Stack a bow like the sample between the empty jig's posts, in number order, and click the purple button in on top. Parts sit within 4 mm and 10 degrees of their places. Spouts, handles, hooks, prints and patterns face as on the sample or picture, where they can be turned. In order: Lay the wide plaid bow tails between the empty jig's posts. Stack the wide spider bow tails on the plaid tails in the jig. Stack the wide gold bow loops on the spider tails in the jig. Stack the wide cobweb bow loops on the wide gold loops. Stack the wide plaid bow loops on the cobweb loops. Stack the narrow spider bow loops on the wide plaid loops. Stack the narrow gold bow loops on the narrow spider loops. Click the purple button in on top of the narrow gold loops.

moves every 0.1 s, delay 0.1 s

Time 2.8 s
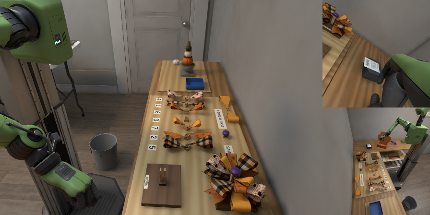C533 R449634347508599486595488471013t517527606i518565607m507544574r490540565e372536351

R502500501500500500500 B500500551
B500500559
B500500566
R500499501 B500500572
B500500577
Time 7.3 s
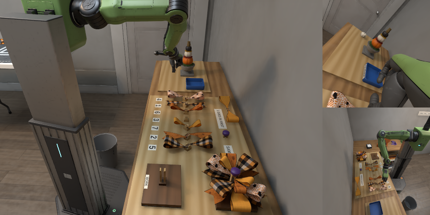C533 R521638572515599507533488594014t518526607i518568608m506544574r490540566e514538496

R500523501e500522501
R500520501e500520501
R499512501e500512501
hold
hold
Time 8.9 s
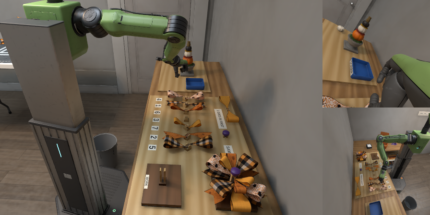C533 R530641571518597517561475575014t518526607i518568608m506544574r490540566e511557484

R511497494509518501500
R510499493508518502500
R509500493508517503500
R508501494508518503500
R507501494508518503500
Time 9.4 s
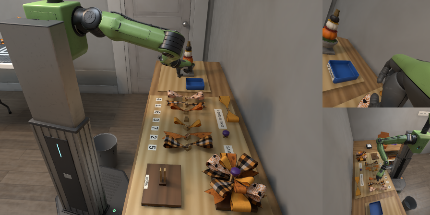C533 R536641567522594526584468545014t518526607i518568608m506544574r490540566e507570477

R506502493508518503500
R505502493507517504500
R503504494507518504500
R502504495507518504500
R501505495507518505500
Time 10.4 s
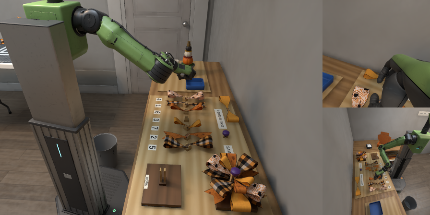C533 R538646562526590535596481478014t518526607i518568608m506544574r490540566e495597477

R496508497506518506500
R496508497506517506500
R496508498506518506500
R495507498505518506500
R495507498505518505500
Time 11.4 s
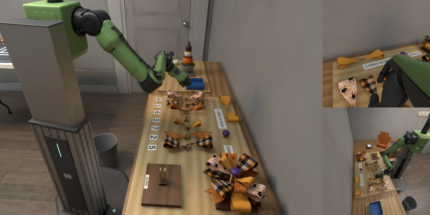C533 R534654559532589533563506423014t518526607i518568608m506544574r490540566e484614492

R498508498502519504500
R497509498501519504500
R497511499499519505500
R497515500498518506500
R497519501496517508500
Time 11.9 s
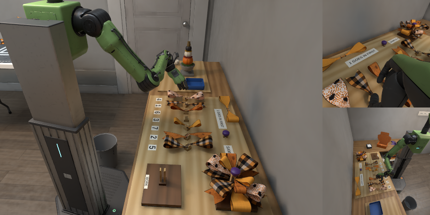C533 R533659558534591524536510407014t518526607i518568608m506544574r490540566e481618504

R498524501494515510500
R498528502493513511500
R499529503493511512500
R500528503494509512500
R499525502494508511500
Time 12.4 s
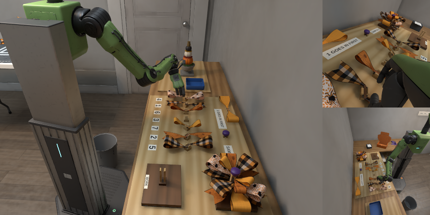C533 R531673559520598507511504401014t518526607i518568608m506544574r490540566e479618522

R497523500495507509500
R497521500497505507500
R497519499499503504500
R498516500501501502500
R500512500
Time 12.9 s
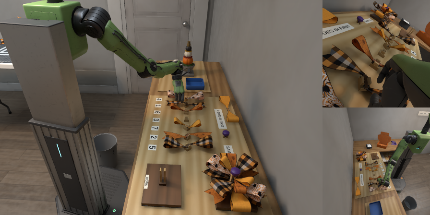C533 R529684559507600500502499400014t518526607i518568608m506544574r490540566e479614532

R500507500
R500502500
R500500500
hold
hold
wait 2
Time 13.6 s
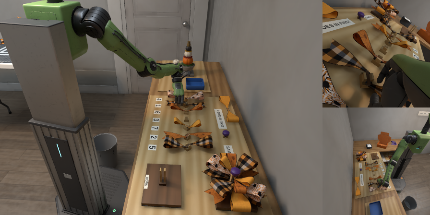C533 R530686559507600501502501400014t518526607i518568608m506544574r490540566e479614533

R500500499500501500500t500504500i500496500
Rt500505500i500495500
Ri500495500
Rt500503500i501495500
Ri501495500
Rt500502500i501495500
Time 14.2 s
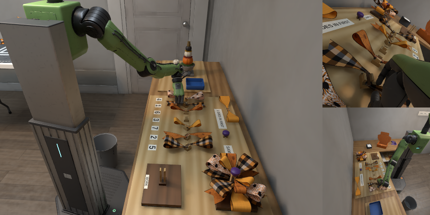C533 R530686558507600500501500400006t518531607i518561608m506544574r490540566e479614533

Rt500499499i500499499
Rt500501498i500498498m500500499r500500499
Rt500503498i500497498m500500497r500500497
hold
Rt500504499i500496499m500500497r500500497
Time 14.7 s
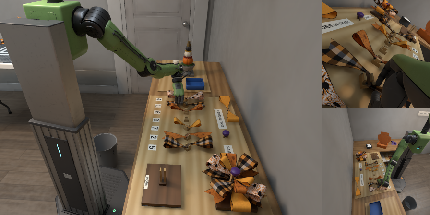C533 R530686558507600500501500400005t518532607i518560608m506544571r490540563e479614533

Ri501495498m500500497r500500497
Rt500503498m500500497
Rm500500497r500501498
hold
hold
hold
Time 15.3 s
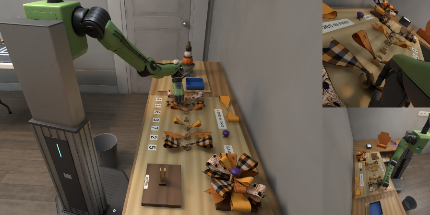C533 R530686558507600500501500400005t518532607i518560608m506544567r490541560e479614533

hold
R500498499
R500492499e500492499
R500483499500500500500e500482500
R499475500e500477500
R499472500e500478498
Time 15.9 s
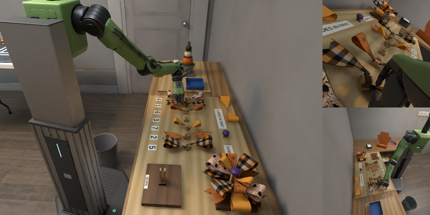C533 R530682558507600500501500400005t518532607i518560608m506544567r490541560e479608533

R499472500e500478498
R500474499e500477499
R500477499e500477500
R500481499e500476502
R499488500e500482502
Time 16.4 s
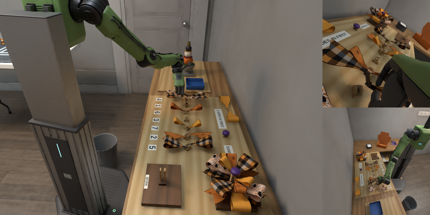C533 R530667558507600500501500400005t518532607i518560608m506544567r490541560e479596532

hold
hold
hold
hold
hold
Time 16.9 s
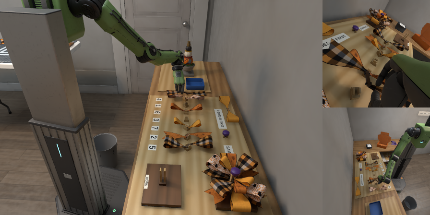C533 R529667558507600500501500400005t518532607i518560608m506544567r490541560e479594533

R500492499499499500500
R499486498499498499500
R496486494498495499500
R492489489498492499500
R488493483499488499500
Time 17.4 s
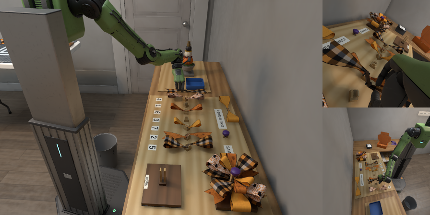C533 R529662557508600499506498400005t518532607i518560608m506544567r490541560e478597526

R484496480499486499500
R483498480499485500500
R484498483500486500500
R487498486500488500500
R489499489499491501500
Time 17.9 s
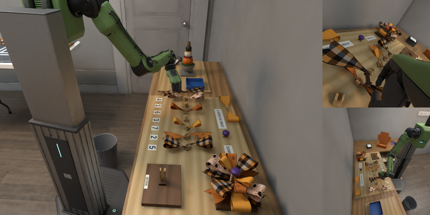C533 R521660547510600500530497405005t518532607i518560608m506544567r490541560e474603506

R494499494
hold
R500500501500500500500
hold
hold
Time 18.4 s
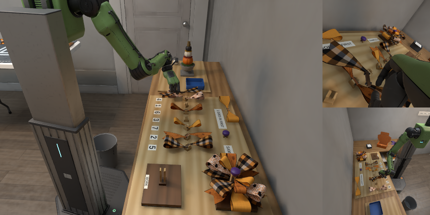C533 R519660545509600500536496407005t518532607i518560608m506544567r490541560e474603503

hold
B500500497
B500500491
B500500481
R500500499 B500500470
B500500460
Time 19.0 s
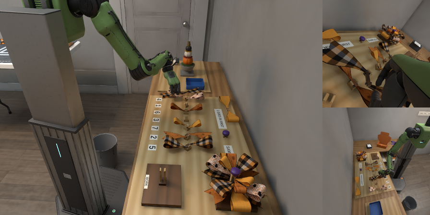C533 R520660541509600499532496405005t518532607i518560608m506544567r490541560e474603499

B500500451
B500500442
B500500435
R500500499 B500500429
B500500424
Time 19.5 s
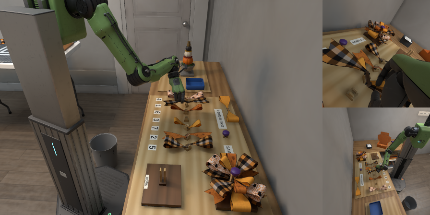C533 R526660509509600497511496401005t518532607i518560608m506544567r490541560e471603480

B500500419
B500500416
B500500415
B500500414
B500500415
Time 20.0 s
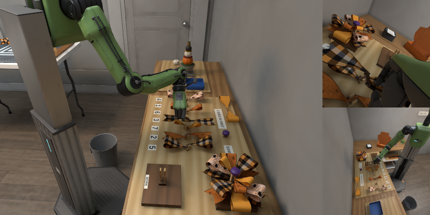C533 R522660467507600495481496402005t518532607i518560608m506544567r490541560e462603455

B500500418
B500500422
B499500427
B499500433
B500500439
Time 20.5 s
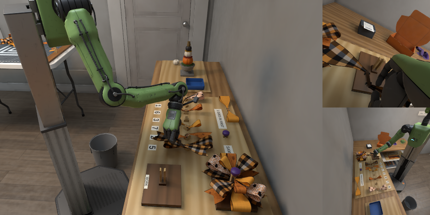C533 R508660430506600493455496411005t518532607i518560608m506544567r490541560e446603436

B500500448
B500500457
B500500466
R500499501 B500500476
B500500487
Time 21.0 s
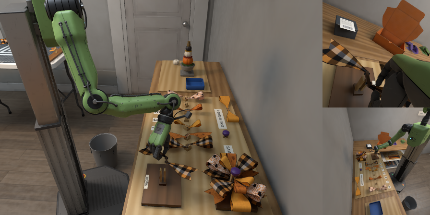C533 R496660413505600492442496418005t518532607i518560608m506544567r490541560e436603427

R501499501
hold
hold
hold
R499500500
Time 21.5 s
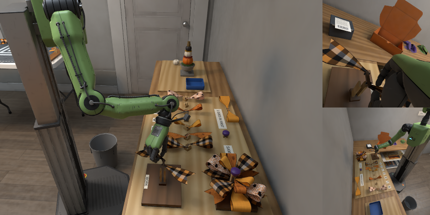C533 R496660412505600492442497419005t518532607i518560608m506544567r490541560e436603427

hold
hold
hold
R499504499
R499509498500501499500
R498511498500502499500
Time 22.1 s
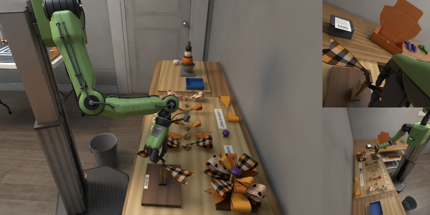C533 R495662412505600492441497419005t518532607i518560608m506544567r490541560e435603427

R499509499
R499508499
R500508500501500500500
R500508500
R500506500
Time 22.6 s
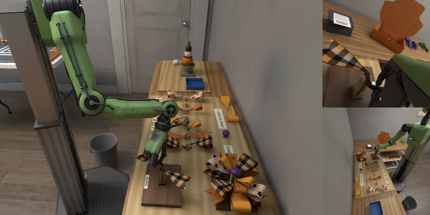C533 R495666411505600493440498420005t518532607i518560608m506544567r490541560e436604428

R500506500
R500505500501500500500
R500505500
R500505500
hold
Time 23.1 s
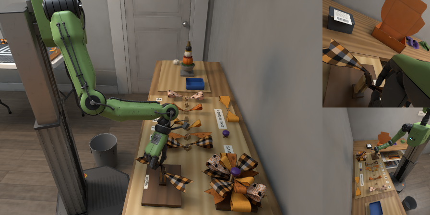C533 R495669411505600494440499420005t518532607i518560608m506544567r490541560e436604429

R500501501
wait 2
R500500500
R500505500e500505500
R500513500e500513500
R500521500e500520500
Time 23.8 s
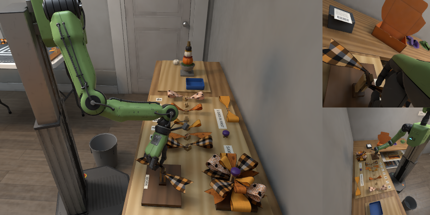C533 R495671411505600495440499420005t518532607i518560608m506544567r490541560e436607429

R500525500e500523501
R500525501e500524501
R500521501e499523500
R500513501e499516499
hold
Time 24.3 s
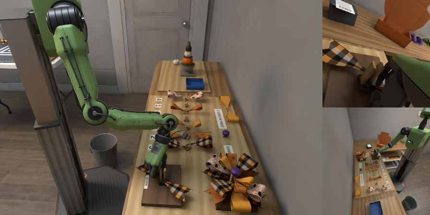C533 R495683411505600495440499420005t518532607i518560608m506544567r490541560e436618429

hold
hold
hold
hold
Rt500502498i500498499
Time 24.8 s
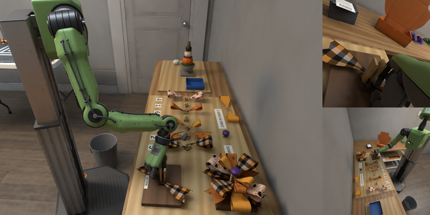C533 R495683411505600495440499420005t518532607i518560608m506544567r490541560e436618429

Rt500501500i500499500
R500500500t500498500i500501500
Rt500497501i500503500
Rt500495500i500504500
Rt500495500i499507500m500500501r500500501
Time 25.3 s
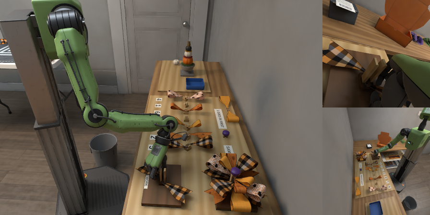C533 R495683411505600495440499420009t518529607i518563608m506544567r490541560e436618429

Rt500497499m500500504r500499503
Rm500500505r500499504
Rm500500505r500499504
hold
Rm500500502r500500502
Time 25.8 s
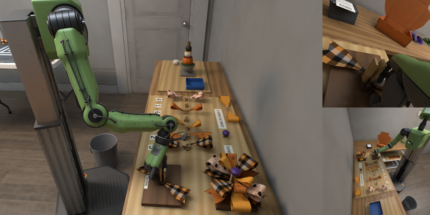C533 R495683411505600495440499420015t518526606i517568608m506544573r490540565e436618429

hold
hold
hold
hold
hold
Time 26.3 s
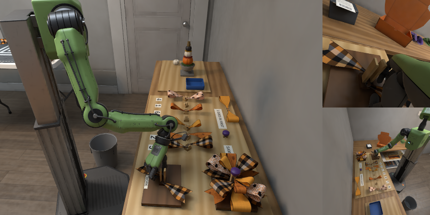C533 R495683411505600495440499420015t518526606i517568608m506543574r490540566e436618429

hold
hold
hold
hold
R500494500
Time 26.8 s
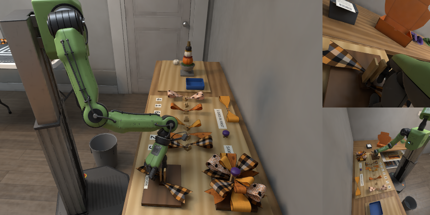C533 R495683411505600494440499420015t518526606i517568608m506543574r490540566e436618429

R500487501499500500500
R500478500498499499500
R499472500497498498500
R499472500497496496500
R499475501497495495500
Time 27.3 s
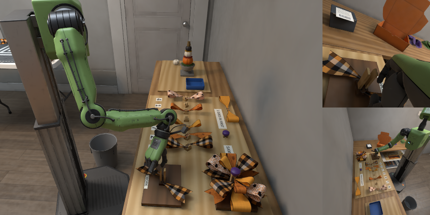C533 R495671411510599490444497417015t518526606i517568608m506543574r490540566e433617425

R499480501498494494500
R499485501498495495500
R499492501499497497500
hold
R501500500
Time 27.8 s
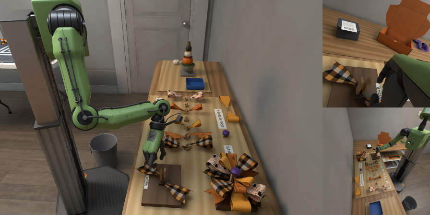C533 R495665412516598489448499414015t518526606i517568608m506543574r490540566e429615421

hold
hold
hold
B500500503
B500500514
B500500530
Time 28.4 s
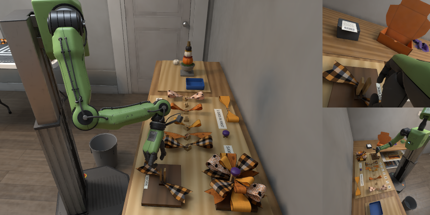C533 R496666413516598489449499414015t518526606i517568608m506543574r490540566e430615421

B500500546
R501500502 B500500558
B500500567
B500500574
B500500576
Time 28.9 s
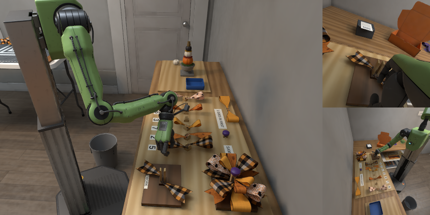C533 R512666438518598493468499405015t518526606i517568608m506543574r490540566e446616433

B500500575
B500500569
B500500561
B500500549
B500500535
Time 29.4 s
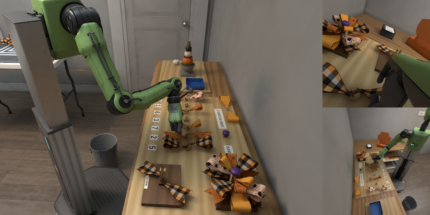C533 R523666470519598497491499400015t518526606i517568608m506543574r490540566e460616449

B500500519
R500500499
hold
hold
hold
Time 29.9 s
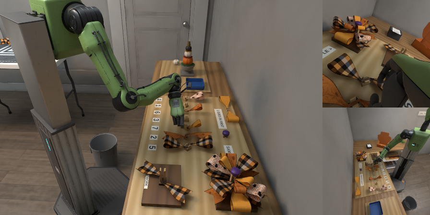C533 R524666475519598498495499400015t518526606i517568608m506543574r490540566e461615452

hold
R500505501500502502500
R501512501500503504500
R501519501500505506500
R501525501500506507500
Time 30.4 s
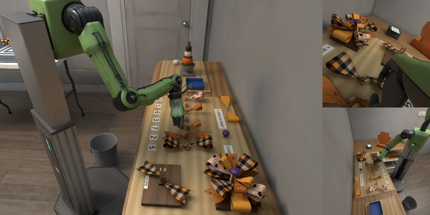C533 R524670475515599497491498400015t518526606i517568608m506543574r490540566e462616456

R500528502500505507500
R500529501501503505500
R499526500502502503500
R500522499502501501500
R500516500
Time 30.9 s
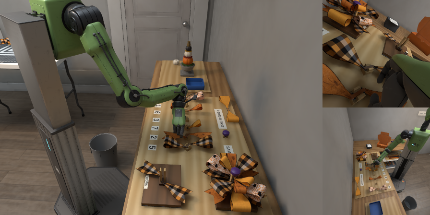C533 R524683475506600498485499401015t518526606i517568608m506543574r490540566e464618463

R500510500501500500500
R500505501
hold
R500500500
hold
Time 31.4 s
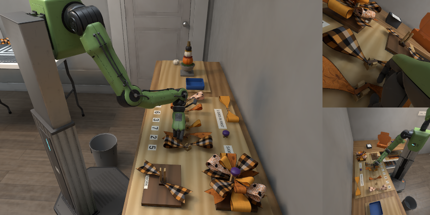C533 R524687475506600499485500401015t518526606i517568608m506543574r490540566e463619464

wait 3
R501499501
hold
hold
R499500500500500500500
hold
hold
R500500501
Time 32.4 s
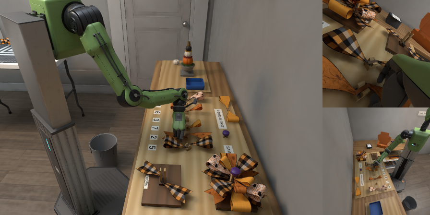C533 R524686475506600499485500401015t518526606i517568608m506543574r490540566e464618464

Rt500505500i501494500
hold
Ri501494500
Rt500502500i501494500
Ri500494500
Rt500502500i500494500
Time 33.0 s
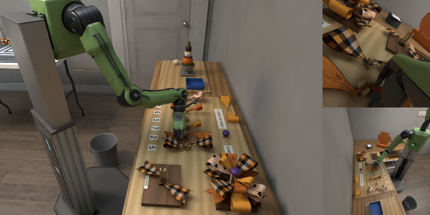C533 R524686475506600499485500401006t518530607i519560609m506543574r490540566e464619464

Rt500500499i500498498
Rt500503498i501497497m500500499r500500498
Ri501496497m500500497r500500497
Rt500504498i501495498
Rm500500497r500500497
